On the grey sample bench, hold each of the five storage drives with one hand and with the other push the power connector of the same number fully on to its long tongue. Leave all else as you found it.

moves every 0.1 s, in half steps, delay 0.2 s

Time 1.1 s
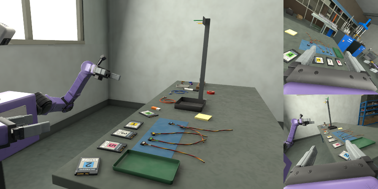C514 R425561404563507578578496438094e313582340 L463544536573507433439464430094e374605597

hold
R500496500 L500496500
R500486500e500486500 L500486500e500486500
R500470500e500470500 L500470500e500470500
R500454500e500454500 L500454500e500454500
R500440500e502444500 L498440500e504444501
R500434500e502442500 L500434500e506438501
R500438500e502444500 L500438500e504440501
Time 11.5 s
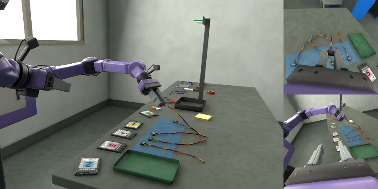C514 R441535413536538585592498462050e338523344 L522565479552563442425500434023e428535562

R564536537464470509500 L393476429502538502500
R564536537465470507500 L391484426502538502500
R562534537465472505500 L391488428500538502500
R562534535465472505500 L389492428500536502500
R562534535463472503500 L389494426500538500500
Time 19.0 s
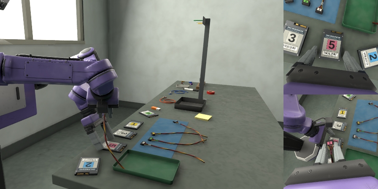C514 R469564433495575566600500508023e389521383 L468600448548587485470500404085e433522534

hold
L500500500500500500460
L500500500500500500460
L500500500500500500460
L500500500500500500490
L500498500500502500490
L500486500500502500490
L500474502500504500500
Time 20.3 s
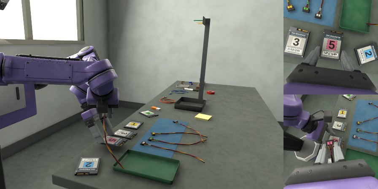C514 R469564433495575566600500508023e389521383 L468592449546587480459500409069e431520540

L503448519500542500500
L503450519500542500500
L503452521500542500500
L503450519498542500500
L503452521498542500500
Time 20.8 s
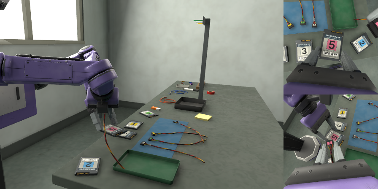C514 R469564433495575566600500508023e389521383 L469581453537587467433500426069e428520552

L503452521500544500500
L503452523500544500500
L505452523500544500500
L505452525500542500500
L504454527500542500500
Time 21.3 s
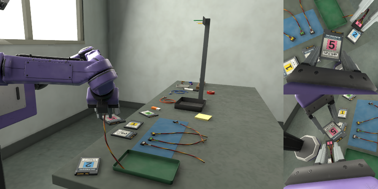C514 R469564433495575566600500508023e389521383 L469571458525587457413500450069e425522560

R500500502 L504456527500542500500
R499500510 L504458531500542500500
R499500522e502502502 L506462533500542500500
R497498536 L506468531500536500500
R496500546 L504476527500530500500
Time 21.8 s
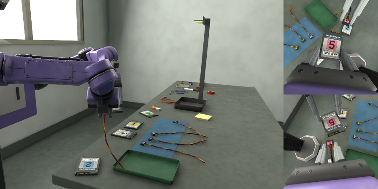C514 R469564434495575566600500508023e389521383 L470562464511587451402500479069e423523564

R496500542 L502488516500518500500
R498500530
R498498516
hold
hold
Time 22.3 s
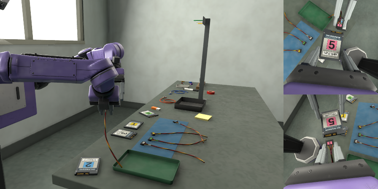C514 R469564442495575566600500508023e390521385 L471559467504586450400500492069e423523564

hold
R499500504
R499498508498500500500
R499498510
R499498508
R497500508
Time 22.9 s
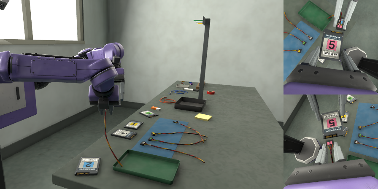C514 R469564442495575566600500508023e390520385 L471559467504587450400500492069e423523564

R499500508
R499500510
R498498512
R498500516
R498500518
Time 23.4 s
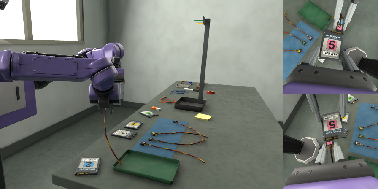C514 R469563444495576565600500508023e390520386 L471559467504587450400500492069e423523564

R497500522
R497498524
R496498526
R496498526
hold
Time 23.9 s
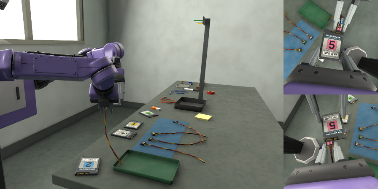C514 R468563446495577564600500507023e390519387 L471559468504587451400500492069e423523564

hold
R498500518
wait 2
R497500508
R498498498
R499498492
R499500490
